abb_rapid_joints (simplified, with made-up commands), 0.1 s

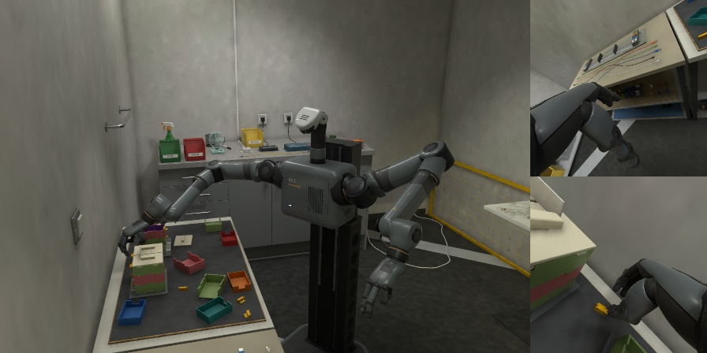R joints 24 84 -41 96 41 -43 63, 629 -508 901, 15 -6 -99, 91 -37 16, 26, tips 16 26 124, 25 68 125, 6 68 125, -13 41 67. L joints 50 136 -73 134 101 -23 10, 421 467 975, 0 0 -100, -100 9 0, 96, tips 17 13 122, 29 -106 123, 6 -107 125, -13 -40 67. Torso joints 622. Base. Camera 1412 898 1681, -72 -63 -29, -65 76 -1
T_ROB_R: MoveAbsJ [24.5,84.0,-40.7,96.3,41.3,-42.8,63.4], v10, fine, tool0;
T_ROB_R: g_MoveTo 25.8;
T_ROB_R: Set_thumb [16.4,25.7,123.6];
T_ROB_R: Set_index [25.4,68.1,124.5];
T_ROB_R: Set_middle [5.6,68.0,124.8];
T_ROB_R: Set_ring [-13.1,40.5,66.7];
T_ROB_L: MoveAbsJ [50.4,135.6,-73.4,134.0,101.5,-23.1,10.2], v10, fine, tool0;
T_ROB_L: g_MoveTo 96.0;
T_ROB_L: Set_thumb [16.9,13.0,121.8];
T_ROB_L: Set_index [29.1,-106.0,123.5];
T_ROB_L: Set_middle [5.6,-106.9,124.6];
T_ROB_L: Set_ring [-13.1,-39.9,66.7];
Set_torso [621.7];
Set_base [0.0,0.0,0.0];

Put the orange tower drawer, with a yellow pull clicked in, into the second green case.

T_ROB_R: MoveAbsJ [24.6,83.5,-40.9,95.9,40.9,-42.7,63.4], v20, fine, tool0;
T_ROB_R: Set_thumb [16.5,25.6,123.6];
T_ROB_R: Set_index [25.3,68.1,124.5];
T_ROB_R: Set_middle [5.6,68.1,124.8];
T_ROB_R: Set_ring [-13.2,40.5,66.8];
T_ROB_L: Set_thumb [16.9,12.7,122.0];
T_ROB_L: Set_ring [-13.0,-39.9,66.6];
